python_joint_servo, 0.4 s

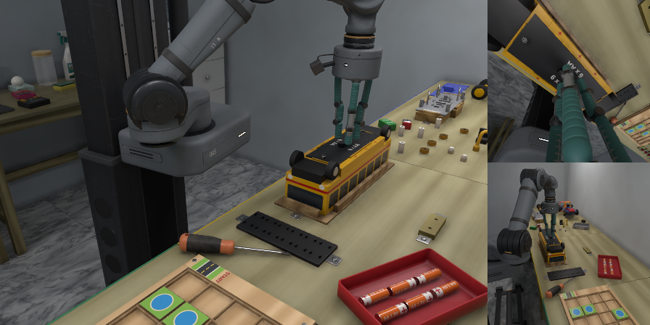R joints 69 -118 37 71 -25 86 -55, 398 182 127, 0 -1 -100, 98 -18 0, 31. Torso joints 658. Base. Camera 609 -688 461, -44 79 -42, 87 49 0
arm.servo_j([1.198, -2.063, 0.649, 1.241, -0.436, 1.495, -0.958])
arm.gripper.move(0.031)
torso.move(0.658)
base.move(0.000, 0.000, 0.000)

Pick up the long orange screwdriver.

arm.servo_j([1.122, -1.999, 0.589, 1.213, -0.481, 1.609, -0.991])
